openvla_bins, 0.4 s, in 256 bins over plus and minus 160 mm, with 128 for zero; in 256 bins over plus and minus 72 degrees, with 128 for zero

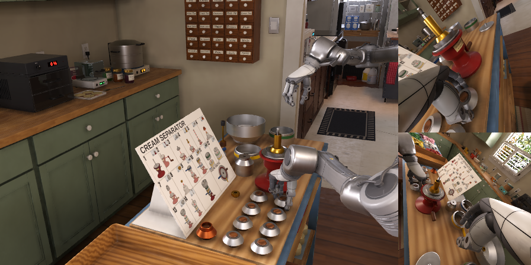R 396 -125 1464, 2 94 35, -97 11 -23, 30, tips 15 28 134, 26 74 135, 7 74 136, -11 43 71. L 278 226 1201, 2 93 36, 25 34 -90, 52, tips 13 -16 134, 26 -85 135, 7 -84 135, -11 -44 66. Base. Camera 679, -2 -93 -35

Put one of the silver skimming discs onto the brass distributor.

128 128 128 128 128 128 74 128 128 128 128 128 128 128 128 128 128 128 128 127 97 117 129 128 128 92 128 128 128 128 128 128 128 128 128 128 127 125 128 128 128
